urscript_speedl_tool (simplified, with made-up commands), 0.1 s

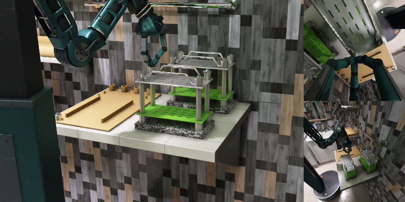R -11 315 1352, 2 100 2, -100 2 -4, 2, tips 0 -8 151, 9 5 150, -8 5 150. Base. Camera 525, -1 32 95, 100 3 0

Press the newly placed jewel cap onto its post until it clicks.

speedl(in_tool([0.000, 0.000, 0.000, 0.00, 0.00, 0.00]), a=5)
rq_move(255)
set_thumb([0.000, 0.000, 0.000])
set_index([0.000, 0.000, 0.000])
set_middle([0.000, 0.000, 0.000])
set_base([0.000, 0.000, 0.00])
